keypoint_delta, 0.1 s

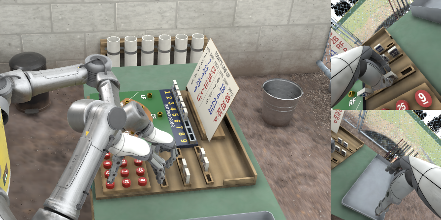R -37 850 922, 0 100 0, 98 0 18, 104, tips 9 -10 133, 25 112 135, 7 113 135, -11 113 131. L 46 1125 1286, 0 100 0, -98 0 -18, 19, tips 16 -33 135, 26 -68 136, 7 -68 136, -11 -44 71. Base. Camera 2039, 3 57 82, 100 -5 0

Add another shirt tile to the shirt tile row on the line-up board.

R500500500500500500500500500 L500512500511500502489500498t501495500i500506500m500506500r500500500 B500500500
